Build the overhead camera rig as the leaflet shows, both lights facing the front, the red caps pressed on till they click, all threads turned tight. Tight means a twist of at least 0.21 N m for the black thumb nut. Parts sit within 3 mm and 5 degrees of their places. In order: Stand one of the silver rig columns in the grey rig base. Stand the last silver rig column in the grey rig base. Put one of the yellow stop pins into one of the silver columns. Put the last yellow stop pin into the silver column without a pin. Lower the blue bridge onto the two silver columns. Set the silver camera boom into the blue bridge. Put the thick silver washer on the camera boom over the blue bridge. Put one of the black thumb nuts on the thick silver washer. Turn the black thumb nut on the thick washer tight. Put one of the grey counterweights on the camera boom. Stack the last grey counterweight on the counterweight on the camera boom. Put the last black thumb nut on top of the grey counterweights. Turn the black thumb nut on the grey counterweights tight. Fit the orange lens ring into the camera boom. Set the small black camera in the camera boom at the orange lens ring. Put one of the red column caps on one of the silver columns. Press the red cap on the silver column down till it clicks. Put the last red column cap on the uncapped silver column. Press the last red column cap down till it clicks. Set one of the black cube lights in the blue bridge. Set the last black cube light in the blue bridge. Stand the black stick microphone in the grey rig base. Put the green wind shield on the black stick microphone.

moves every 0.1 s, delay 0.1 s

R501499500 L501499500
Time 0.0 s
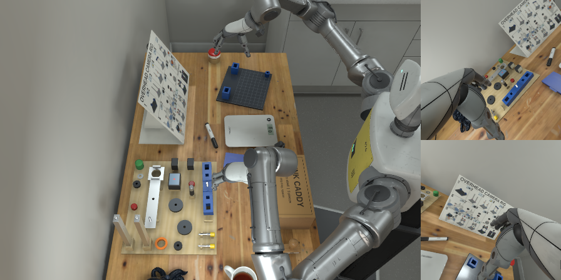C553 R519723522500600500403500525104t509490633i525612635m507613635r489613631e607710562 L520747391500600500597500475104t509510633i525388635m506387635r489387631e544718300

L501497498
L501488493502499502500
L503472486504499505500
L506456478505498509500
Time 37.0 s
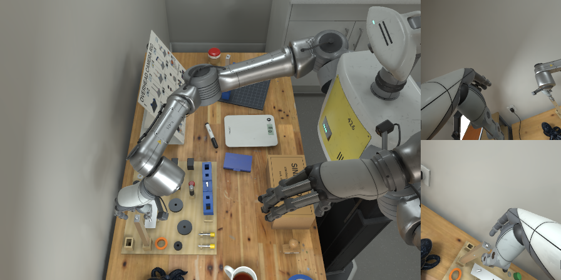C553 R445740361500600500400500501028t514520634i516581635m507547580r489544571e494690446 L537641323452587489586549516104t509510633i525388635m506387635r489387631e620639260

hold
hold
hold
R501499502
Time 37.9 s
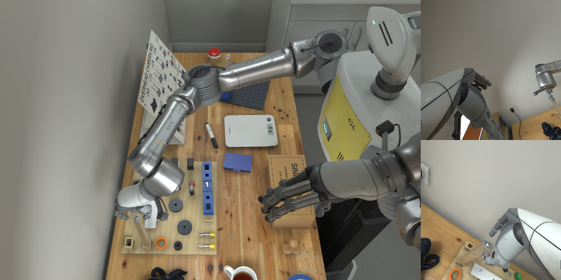C553 R445742362500600500400500501024t514523634i516579635m507547580r489544571e495691447 L537641323452587489586549516104t509510633i525388635m506387635r489387631e620639260

R501513503t501503500i500496500
R501512502t501503500i500496500
R501509501t501503500i500496500
R501507501t501503500i500496500
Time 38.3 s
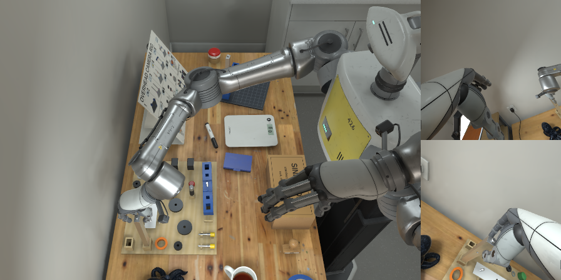C553 R445748363500600500400500501018t515526634i517574635m507547580r489544571e495694448 L537640323452587489586549516104t509510633i525388635m506387635r489387631e620639260

Rt501503500i500496500
R502501502t501503500i500496500
Rt501503500i500496500
Rt501503500i500496500
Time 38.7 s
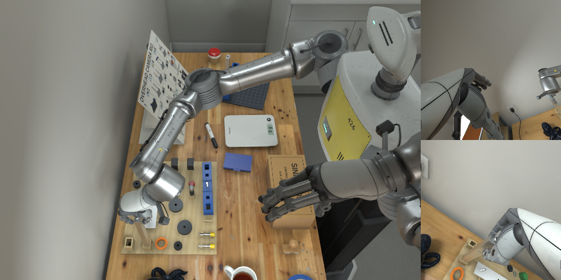C553 R445750362500600500400500501012t515530634i517570635m507547579r489544571e495695448 L537640323452587489586549516104t509510633i525388635m506387635r489387631e620639260

Rt500503500i500495500
Rt500503500i500495500
Rt500498500i501495500
Ri501495500
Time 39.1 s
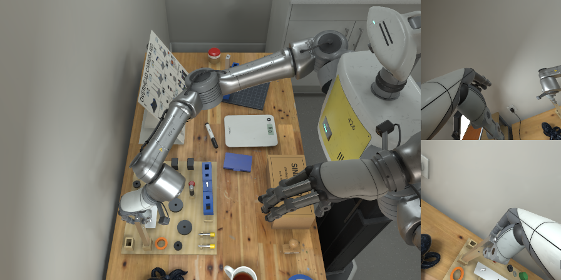C553 R445750362500600500400500501008t516532634i517564636m507547579r489544571e495695448 L537641323452587489586549516104t509510633i525388635m506387635r489387631e620639260

Ri501495500
Rt500504499i500496498
Rt501517496i502485494m500500499r500500498
Rt503528491i504476488m500500497r500500497
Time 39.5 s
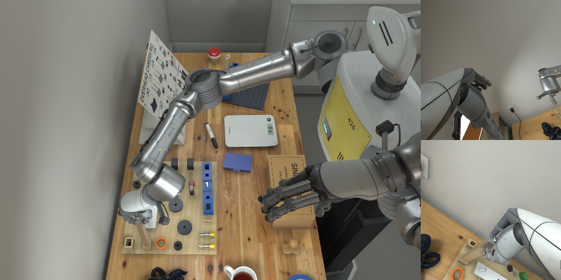C553 R445750362499600500400499501007t515530634i518560636m507547578r489544571e495695448 L537641323452587489586549516104t509510633i525388635m506387635r489387631e620639260

Rt503531488i505473486m500500497r500500497
Rt503530488i505473486m500500497r500500497
Rt503530489i505472486m500500497r500500497
Rt503529489m500500497r500500497
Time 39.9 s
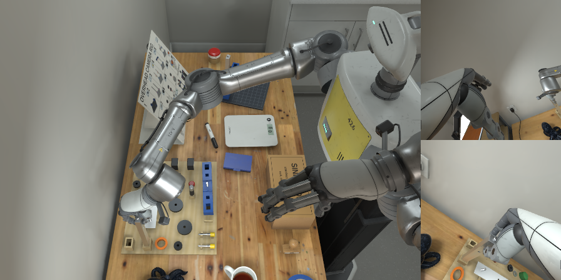C553 R445750363500600500400500501004t516534634i519559635m507547575r489544568e495695448 L537641323452587489586549516104t509510633i525388635m506387635r489387631e620639260

Rt503529489m500500497r500500497
Rt503530488m500500497r500501497
R501499501t503530488m500500497r500501497
R501490501t503530488m500500497r500501497
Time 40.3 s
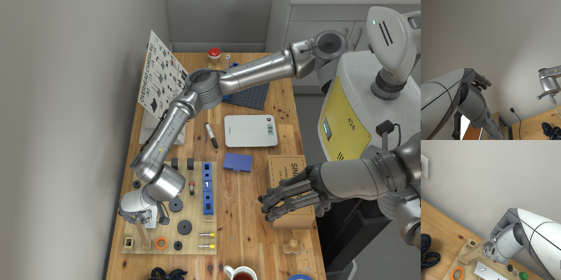C553 R445750362500600500400500501004t516533634i518559635m507548572r489544564e495695448 L537640323452587489586549516104t509510633i525388635m506387635r489387631e620639260

R501478502t502527490i505474487m500501497r500501498e498491498
R505467505500503500500t502522492i504479490r500501498e497486499
R512463509500506500500t501519494i503482492r500501499e497485503
R524465517500512500500t502522492i504479490r500501499e496481507
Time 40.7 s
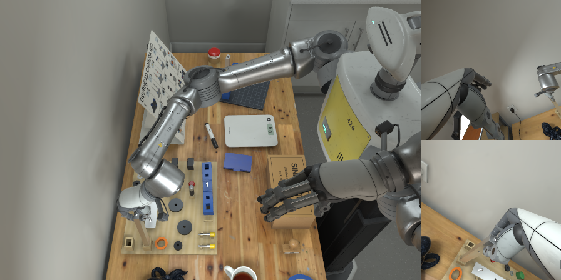C553 R445743363500600500400500502004t516533634i518559635m507548568r489545561e494692448 L537641323452587489586549516104t509510633i525388635m506387635r489387631e620639260

R535471526500519500500t502526491i505476489e494470510
R540476533500522499500t502529489i505473487e495462512
R539480538501523499500t503530488i506472485e496459514 Le496502499
R536483542501523499500t503530488e498460514
